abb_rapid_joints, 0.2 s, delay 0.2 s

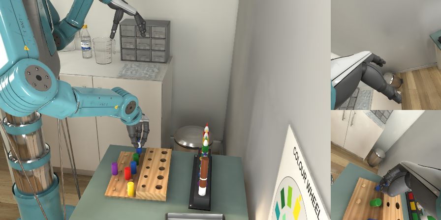R joints 7 48 -43 96 51 -33 -15, 354 -238 61, 0 0 -100, 72 69 0, 3, tips 16 37 124, 23 54 125, 6 57 125. L joints 23 -4 -32 126 -13 -115 25, 403 71 340, 0 0 -100, -100 0 0, 96, tips 15 12 123, 21 -106 124, 4 -106 125. Torso joints 469. Base. Camera 135 -1096 630, 30 84 -45, 94 -33 2
T_ROB_R: MoveAbsJ [7.5,48.1,-43.3,96.4,50.6,-32.6,-15.3], vmax, fine, tool0;
T_ROB_R: g_MoveTo 3.2;
T_ROB_R: Set_thumb [15.8,37.4,123.9];
T_ROB_R: Set_index [23.4,53.9,125.3];
T_ROB_R: Set_middle [6.3,57.1,125.3];
T_ROB_L: MoveAbsJ [23.3,-4.4,-32.0,126.5,-13.0,-114.7,24.7], vmax, fine, tool0;
T_ROB_L: g_MoveTo 96.0;
T_ROB_L: Set_thumb [15.2,12.0,123.1];
T_ROB_L: Set_index [21.2,-105.7,124.2];
T_ROB_L: Set_middle [4.1,-106.2,125.3];
Set_torso [469.1];
Set_base [0.0,0.0,0.0];

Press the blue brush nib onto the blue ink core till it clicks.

T_ROB_R: MoveAbsJ [7.8,53.6,-34.7,100.5,50.0,-38.1,-3.2], vmax, fine, tool0;
T_ROB_R: g_MoveTo 0.0;
T_ROB_R: Set_thumb [16.4,51.0,119.2];
T_ROB_R: Set_index [22.1,48.6,123.2];
T_ROB_R: Set_middle [5.6,49.9,121.6];
